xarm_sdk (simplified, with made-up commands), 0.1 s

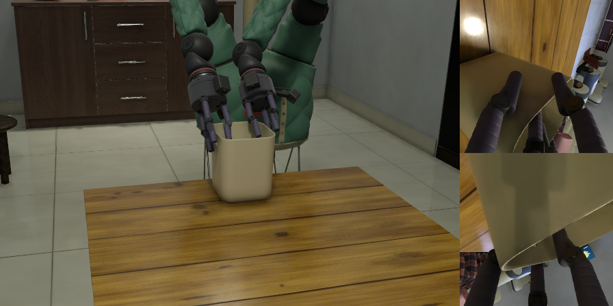R 663 -285 695, 69 3 -72, 0 100 4, 38. L 633 -158 698, 81 -3 -59, 51 53 68, 36. Camera 1844 -583 1078, -91 25 -32, 26 97 1
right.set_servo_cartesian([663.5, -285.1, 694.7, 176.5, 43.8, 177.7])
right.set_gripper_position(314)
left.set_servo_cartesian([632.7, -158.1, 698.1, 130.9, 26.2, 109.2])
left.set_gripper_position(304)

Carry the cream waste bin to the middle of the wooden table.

right.set_servo_cartesian([663.4, -285.0, 694.8, 176.5, 43.7, 177.7])
right.set_gripper_position(49)
left.set_servo_cartesian([632.8, -158.2, 698.0, 130.8, 26.3, 109.1])
left.set_gripper_position(56)
